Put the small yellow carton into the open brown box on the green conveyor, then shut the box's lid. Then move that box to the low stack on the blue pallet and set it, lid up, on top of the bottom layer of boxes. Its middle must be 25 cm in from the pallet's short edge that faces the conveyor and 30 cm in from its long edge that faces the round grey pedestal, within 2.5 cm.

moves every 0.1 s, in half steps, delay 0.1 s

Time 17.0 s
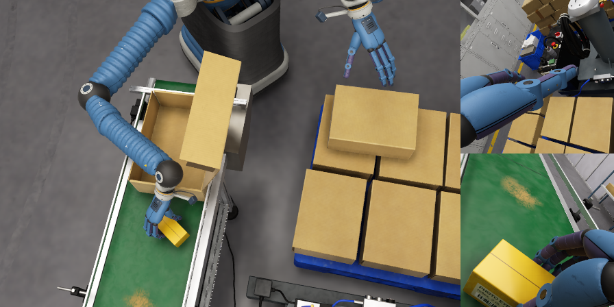C567 R414904351511598484429497430065t515500645i523580642m506580642r489580637e344879469 L569809445500600500444500583067t594428610i526349620m505343631r485358629e594844543

Lm500493493r498491492
Lt492495498r499494493
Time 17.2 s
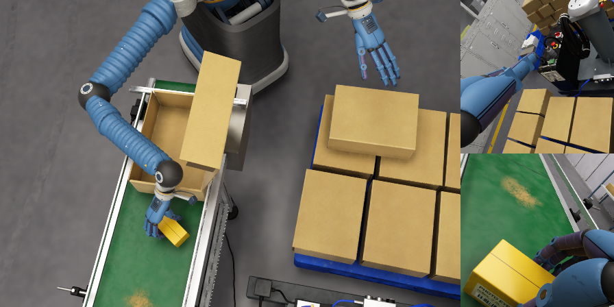C567 R414904351511598484429497430065t515500645i523580642m506580642r489580637e344879469 L569809445500600500444500583032t567383585i527341613m504331621r483342618e594844543

R497484504 L493502505500504502500i500499499e501508496
R495462503 L480510509499508508500r500498498e512510504
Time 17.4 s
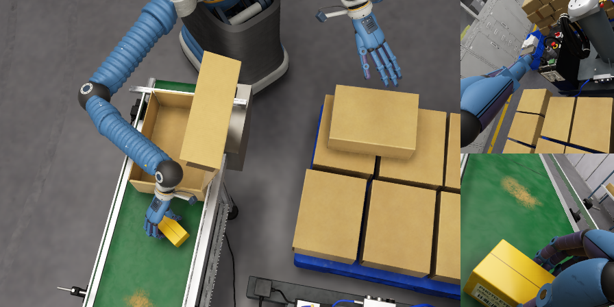C567 R413904351511598485429497430065t515500645i523580642m506580642r489580637e344879469 L568809445500600500445500583032t563380584i527340612m504328618r482339613e594844543

R489432506500494500500 L467518515498514516500e523514510
R479406515500482500500e491478507 L456526519498518524500e528522515
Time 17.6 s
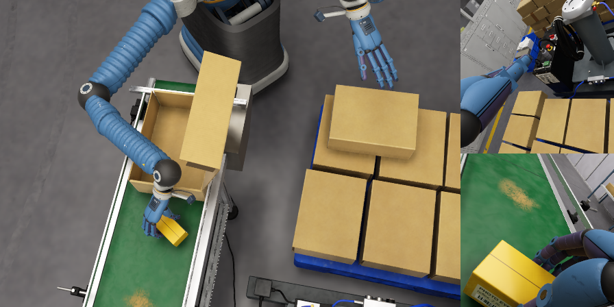C567 R413901351511598485429497430065t514500645i523580642m506580642r489581638e344878469 L566811446497600500447499585032t562380584i527339611m504327617r482338612e596844544

R466398521500474500500e477478519 L450534520498520528500e532530515
R458398524498466500500e472482524 L446532520497522530500e536530518
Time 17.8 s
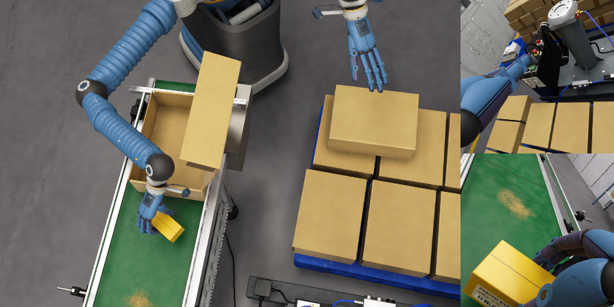C567 R410889353512598486435497424065t514500645i523580642m506580642r489581638e342876469 L560815447487599499455495589031t562380584i527339611m504327617r482337612e599846546

R458410534500462500500e467490531 L446536520497524532500e538534518
R464416549500462500500 L447540516497524532500e534534517
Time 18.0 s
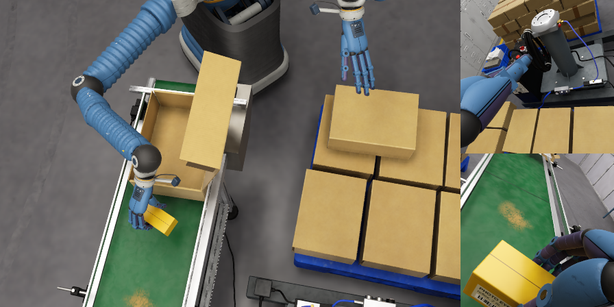C567 R405879356514598487446497416065t514500645i523580642m506580642r489581638e339874472 L553819449477597499463492593031t562380584i527339611m504327617r482337612e603848548

R479426570500468498500 L449536516497524532500e532534517
R494444592500474498500 L449532518497524532500e523548508
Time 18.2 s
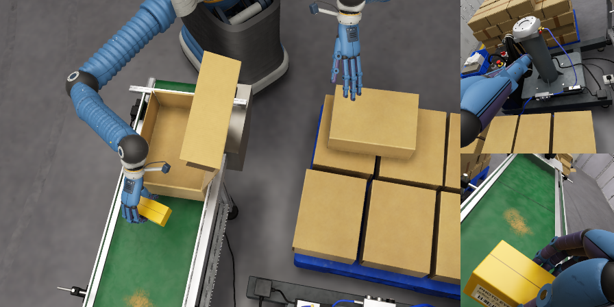C567 R402873359515598489455497411065t514500645i523580642m506580642r489581638e334872476 L549822450469595500470490595031t562380584i527339611m504327617r482337612e608851551

R510474605500482500500 L449540516497524532500
R521486609500488500500t500526502i498480495m500489497 L449536514497524532500
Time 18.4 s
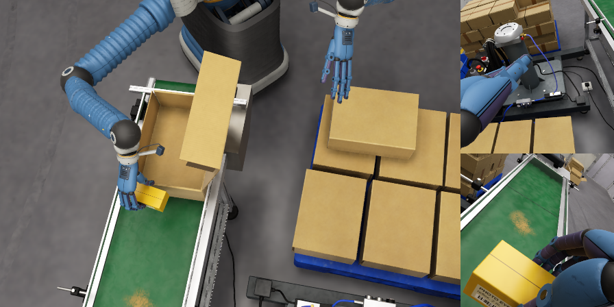C567 R401867372517598491465497406065t514500645i523580642m506580642r489581638e329872481 L541827452457590502482489598031t562380584i527339611m504327617r482337612e611855553

R527492612502490500500 L449534516497522530500
R529494614502492498500 L449536516497522530500
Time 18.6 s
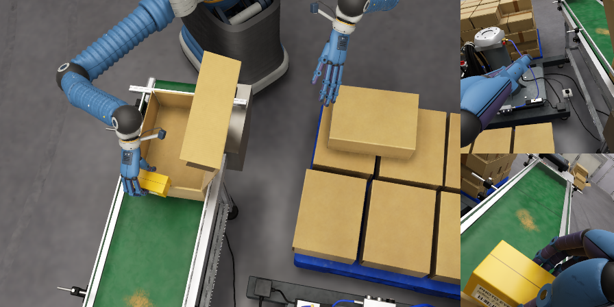C567 R403866383517598491469496405065t514500645i523580642m506580642r489581638e324873486 L535831453447585505492489599031t562380584i527339611m504327617r482337612e611864552

R529494614502492498500 L447536516497524530500
R527498612502492500500 L447538514497524532500
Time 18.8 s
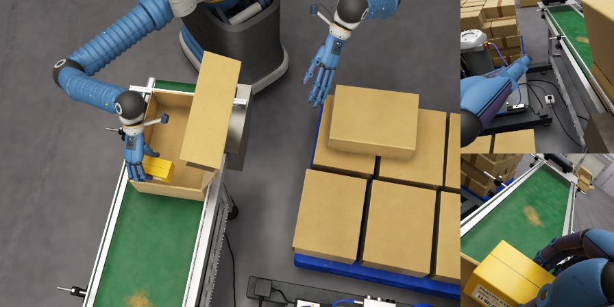C567 R405866392517598491472496404065t514500644i522580642m506580642r489581638e320874490 L530833455441581508499490599031t562380584i527339611m504327617r482337612e611872550

R527502610502492500500 L447538514497524530500
R530512608502492498500 L449538514499524530500
